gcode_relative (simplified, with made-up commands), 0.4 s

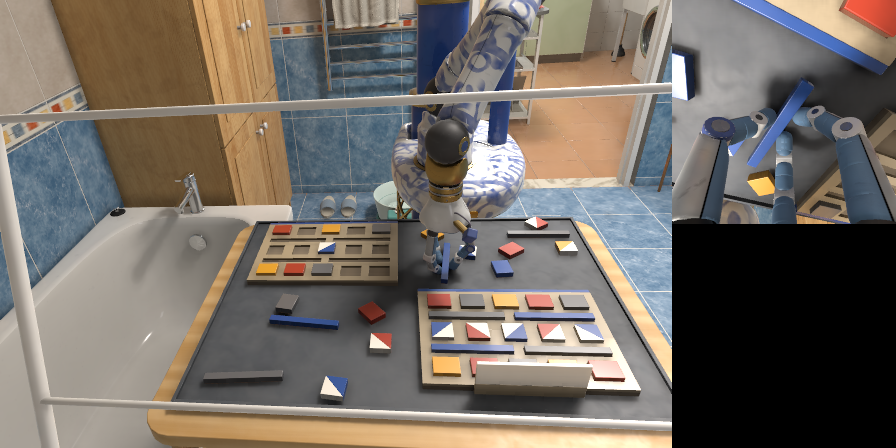R 455 -29 25, 0 1 -100, -11 -99 -1, 20, tips 0 -18 147, 16 10 147, -15 9 147. Base. Camera 1232 -104 593, -84 -14 -52, -12 99 -8

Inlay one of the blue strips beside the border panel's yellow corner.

G91 G1 X-0.6 Y-7.3 Z15.2 A0.0 B0.0 C-2.0 S2.8
M100 (thumb) 0.0 1.8 0.0
M100 (index) -2.1 -1.1 0.1
M100 (middle) 1.1 -0.8 0.1
